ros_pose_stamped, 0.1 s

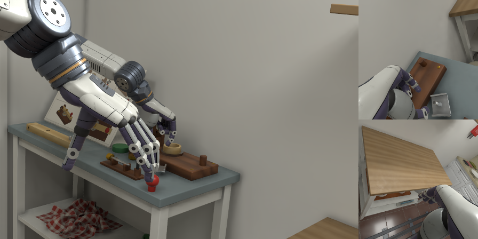R 488 -282 1161, 0 0 -100, 100 0 0, 96, tips 15 -12 123, 21 106 124, 4 106 125, -13 107 122, -28 104 102. L 560 470 976, 0 0 -100, -96 -28 -1, 20, tips 15 -21 124, 15 -68 125, 6 -43 73, -10 -40 66, -21 -39 59. Base. Camera 562 -963 1409, 3 97 -24, 100 -1 8
right_pose: {position: {x: 0.4880, y: -0.2823, z: 1.1610}, orientation: {x: -0.707, y: -0.707, z: 0.000, w: 0.000}}
right_gripper: {position: 0.0960}
right_thumb: {thumb_x: 0.0149, thumb_y: -0.0120, thumb_z: 0.1231}
right_index: {index_x: 0.0211, index_y: 0.1056, index_z: 0.1242}
right_middle: {middle_x: 0.0040, middle_y: 0.1063, middle_z: 0.1253}
right_ring: {ring_x: -0.0125, ring_y: 0.1067, ring_z: 0.1216}
right_little: {little_x: -0.0281, little_y: 0.1044, little_z: 0.1022}
left_pose: {position: {x: 0.5599, y: 0.4700, z: 0.9765}, orientation: {x: -0.801, y: 0.599, z: -0.001, w: 0.003}}
left_gripper: {position: 0.0198}
left_thumb: {thumb_x: 0.0155, thumb_y: -0.0209, thumb_z: 0.1240}
left_index: {index_x: 0.0155, index_y: -0.0681, index_z: 0.1251}
left_middle: {middle_x: 0.0063, middle_y: -0.0432, middle_z: 0.0735}
left_ring: {ring_x: -0.0100, ring_y: -0.0402, ring_z: 0.0655}
left_little: {little_x: -0.0210, little_y: -0.0391, little_z: 0.0588}
base: {forward: 0.0000, left: 0.0000, turn_left: 0.000}

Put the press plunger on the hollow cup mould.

right_pose: {position: {x: 0.4884, y: -0.2818, z: 1.1609}, orientation: {x: -0.707, y: -0.707, z: 0.000, w: 0.000}}
left_pose: {position: {x: 0.5550, y: 0.4568, z: 0.9705}, orientation: {x: -0.797, y: 0.604, z: -0.001, w: -0.001}}
left_gripper: {position: 0.0181}
left_thumb: {thumb_x: 0.0154, thumb_y: -0.0219, thumb_z: 0.1240}
left_index: {index_x: 0.0155, index_y: -0.0711, index_z: 0.1251}
left_middle: {middle_x: 0.0063, middle_y: -0.0432, middle_z: 0.0745}
left_ring: {ring_x: -0.0100, ring_y: -0.0402, ring_z: 0.0665}
left_little: {little_x: -0.0206, little_y: -0.0391, little_z: 0.0592}
base: {forward: -0.0002, left: 0.0001, turn_left: 0.001}
